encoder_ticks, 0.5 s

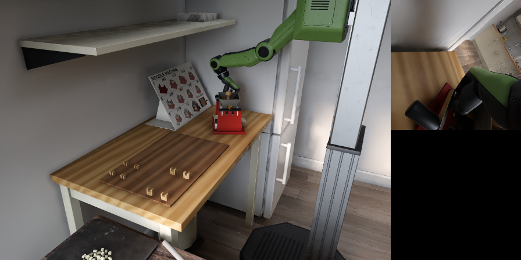R joints 37 6 40 -106 138, 493 -231 921, 3 32 -95, -85 -50 -19, 5, tips 16 34 124, 15 62 124, 7 45 62, -11 43 55. Torso joints 931. Base. Camera -144 1221 1467, 46 -79 -41, -86 -50 0
2471,2115,2500,842,3622,5,16,34,124,15,62,124,7,45,62,-11,43,55,931,0,0,2048

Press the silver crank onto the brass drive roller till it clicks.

2492,2121,2461,859,3615,0,18,64,110,21,31,109,7,46,62,-11,43,55,931,0,0,2048
